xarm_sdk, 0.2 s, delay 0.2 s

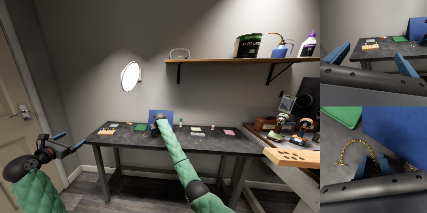R 994 165 16, 36 36 -86, 69 -72 -1, 26. L 610 543 191, 100 2 -7, -1 -95 -30, 110. Camera 153 13 540, 95 10 -31, 10 -99 0
right.set_servo_cartesian([994.0, 165.1, 15.5, -179.5, -30.8, 43.8])
right.set_gripper_position(199)
left.set_servo_cartesian([609.6, 543.3, 191.2, -103.1, -71.8, -76.6])
left.set_gripper_position(850)

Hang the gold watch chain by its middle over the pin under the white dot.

right.set_servo_cartesian([995.0, 166.1, 13.6, -179.6, -30.7, 43.8])
right.set_gripper_position(0)
left.set_servo_cartesian([610.8, 543.6, 190.3, -103.1, -71.8, -76.7])
